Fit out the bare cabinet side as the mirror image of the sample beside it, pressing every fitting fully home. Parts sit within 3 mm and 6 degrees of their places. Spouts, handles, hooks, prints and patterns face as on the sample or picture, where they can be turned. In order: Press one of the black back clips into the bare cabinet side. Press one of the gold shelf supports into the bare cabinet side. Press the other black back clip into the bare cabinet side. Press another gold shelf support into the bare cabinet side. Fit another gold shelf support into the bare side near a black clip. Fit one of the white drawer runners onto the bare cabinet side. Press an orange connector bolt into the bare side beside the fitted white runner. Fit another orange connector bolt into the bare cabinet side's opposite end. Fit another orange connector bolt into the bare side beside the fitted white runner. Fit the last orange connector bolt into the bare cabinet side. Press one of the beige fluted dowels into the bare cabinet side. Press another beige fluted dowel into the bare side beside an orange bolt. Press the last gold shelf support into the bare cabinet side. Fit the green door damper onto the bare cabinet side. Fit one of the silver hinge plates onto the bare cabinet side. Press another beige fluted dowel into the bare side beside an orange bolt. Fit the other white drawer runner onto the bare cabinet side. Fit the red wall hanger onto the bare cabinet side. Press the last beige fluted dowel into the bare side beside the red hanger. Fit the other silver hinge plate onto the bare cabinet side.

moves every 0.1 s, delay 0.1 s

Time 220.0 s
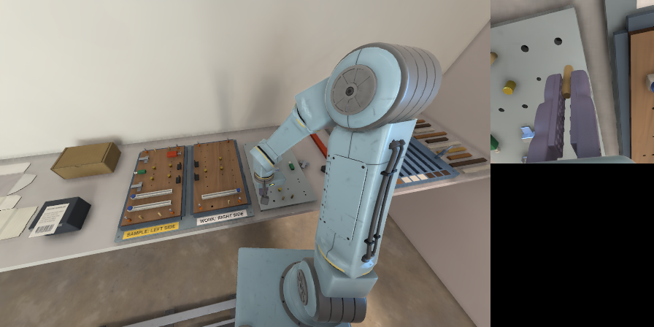C549 R513648334502600491402500481006e544530305 E502549

R438498493
R437502493
R437507492
R440511493
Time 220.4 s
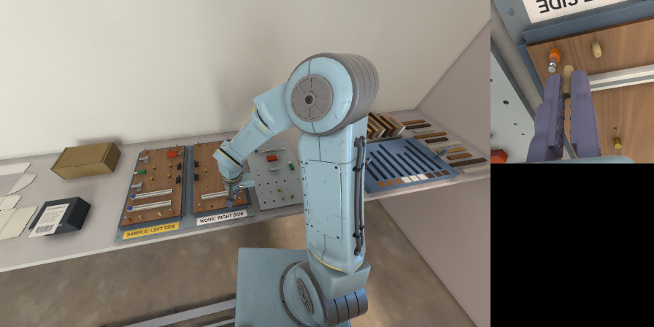C549 R486649331502600491402500481006e529534309 E502549

R450515494
R462518495
R478515498
R491510500
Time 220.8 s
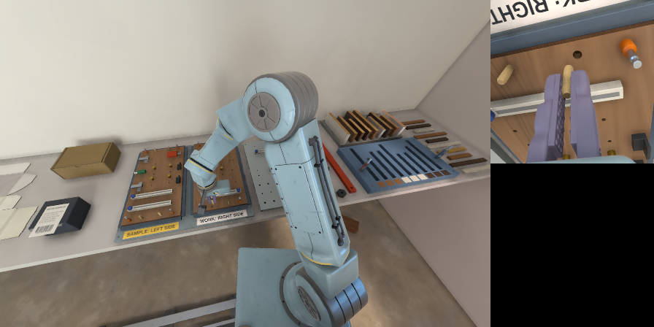C549 R469656329502600491402501481006e516541313 E502549

R499505500
hold
hold
hold
R501503500
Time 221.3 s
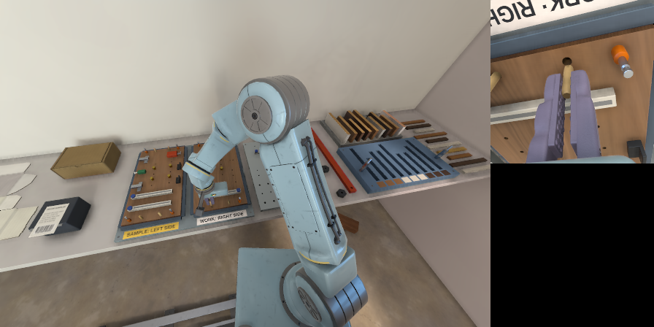C549 R468657329502600491402500481006e515542314 E502549

R501505500500500501500
R501505500
R501503500
R500503500
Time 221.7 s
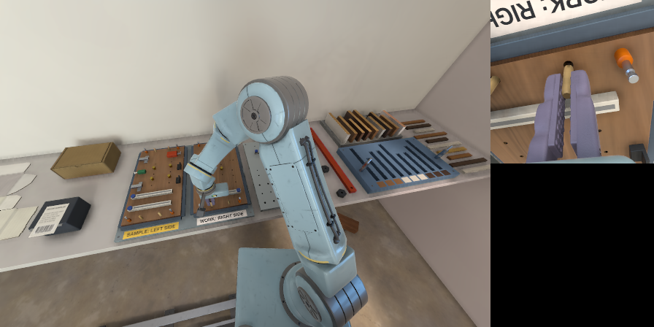C549 R469659329501600491402499481006e514543315 E502549

R499503500
R500504500
R500505500
R501506500
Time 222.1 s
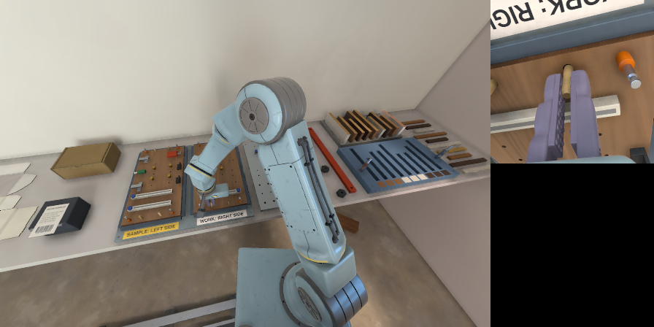C549 R468660329501600491402499481006e514544315 E502549

R501509499
hold
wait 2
R500504500
R500501500500500500510
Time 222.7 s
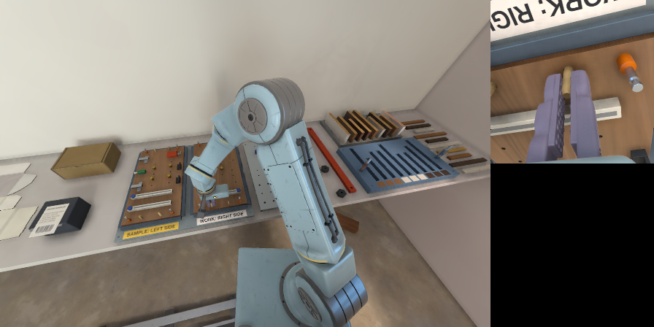C549 R468661329501600491402499481006e513544315 E502549

R500500500500500500508
hold
hold
hold
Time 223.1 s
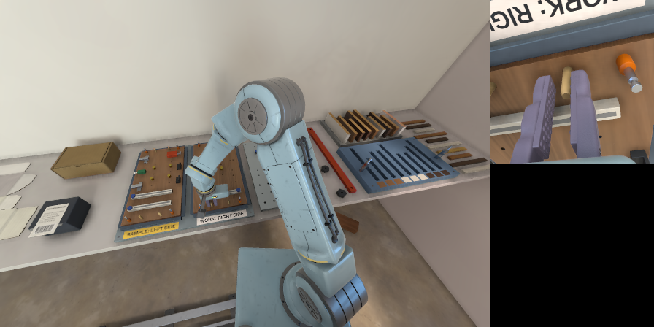C549 R468661329501600491402499481014e513544315 E502549

R500495500502500500500
R499489500504500500500
R499486499506500501500
R500488500505500500486
R504493501503500500500
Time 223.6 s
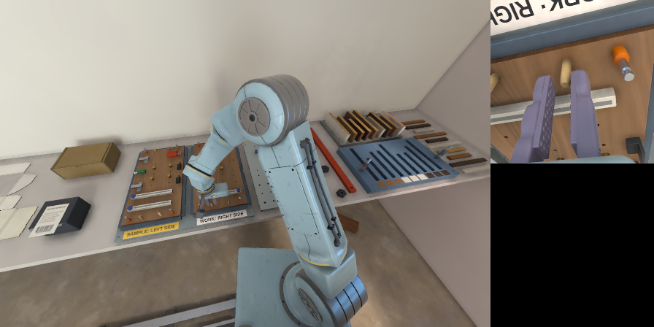C549 R468657329500600497402500481014e514540309 E502549

R506499502
R505503501
R502506500
R501510499
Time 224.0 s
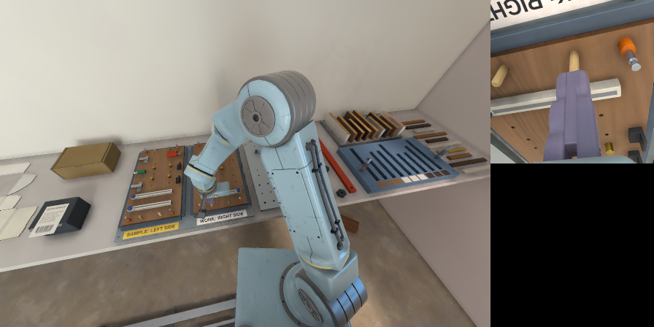C549 R470656329500600499402500481000e514539309 E502549

R501515499499500499500
R501520499
R501521499499500498500
R502519499
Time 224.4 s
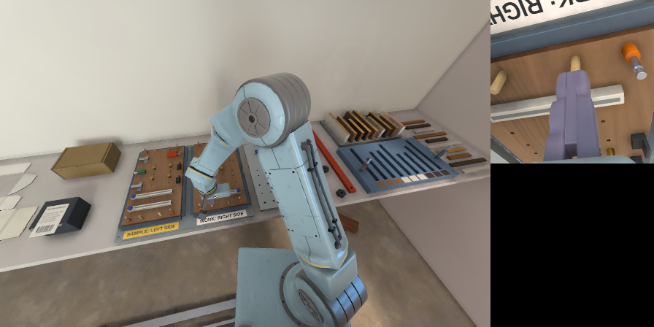C549 R470658329500600499402500481000e513540310 E502549

hold
hold
R501511499499500499500
R501503500500500500507
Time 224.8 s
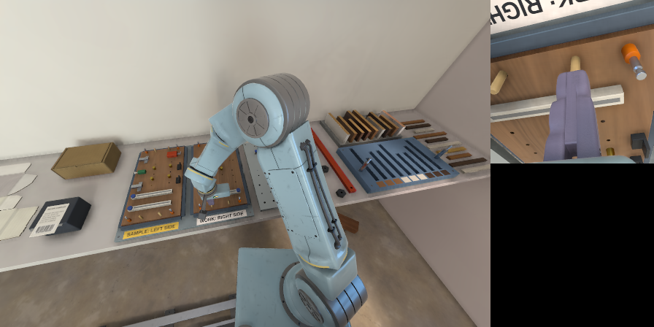C549 R470658329501600499402501481000e513540310 E502549

R506495502500500500500
R515488504500500500521
R533486509e529487499
R551489514
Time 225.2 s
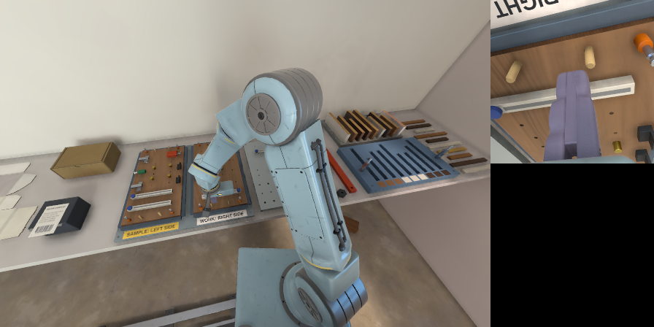C549 R478654331501600499402500481000e521536309 E502549

R561494517
R561497516
R560499516
R562501516
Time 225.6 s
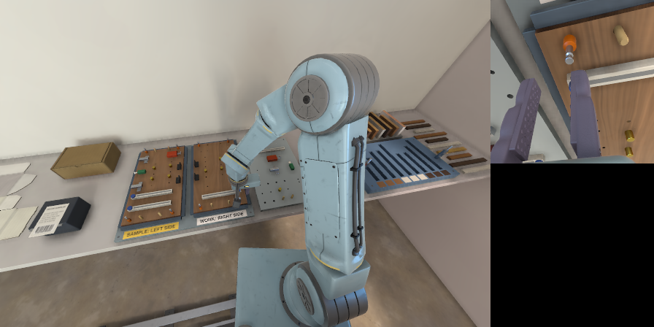C549 R507652339500600499402500481027e537532308 E502549

R560503516
R559504516500500499500
R554506514
R545507511
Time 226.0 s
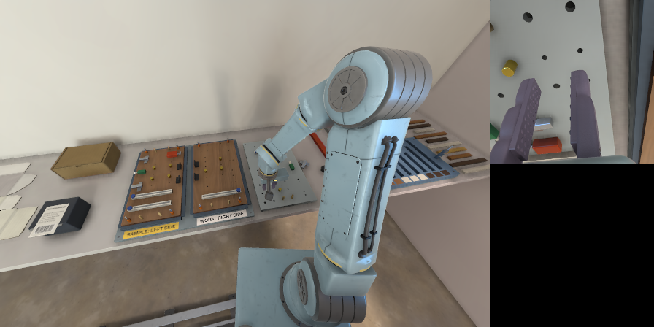C549 R529654345500600499402500481027e551532310 E502549

R532507508
R519506505
R508504503
hold
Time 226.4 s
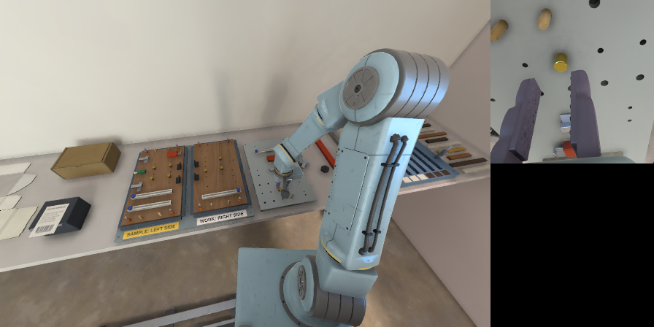C549 R539656347500600499402500481027e556533312 E502549

hold
hold
R500508503501500500492
R500515505
R500519505501500500500
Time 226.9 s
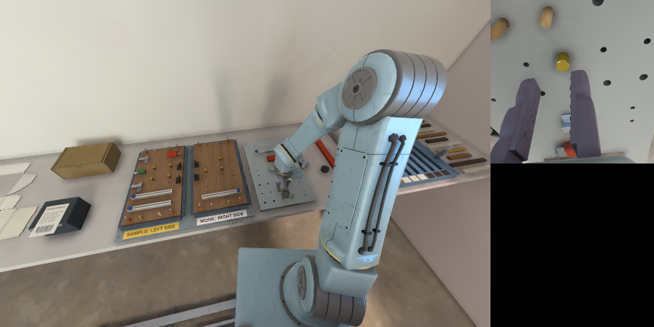C549 R539660349500600499402500481019e555535315 E502549

R501519502
R502516501
R503511501
hold
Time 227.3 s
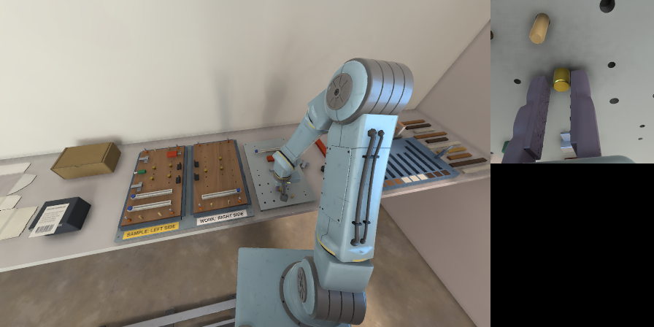C549 R540666349500600500402500481019e553539320 E502549

hold
R500500500
R500500500500500500481
hold
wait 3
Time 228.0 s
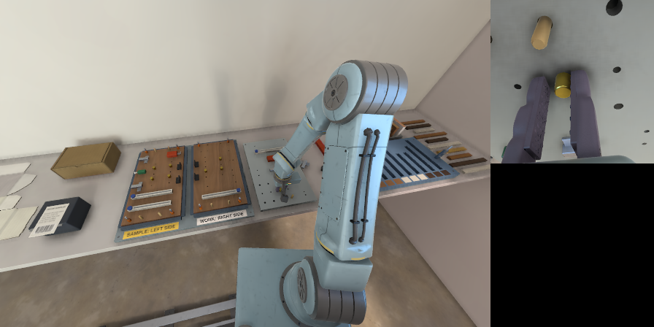C549 R540666349500600500402501481019e553539321 E502549

hold
hold
hold
hold
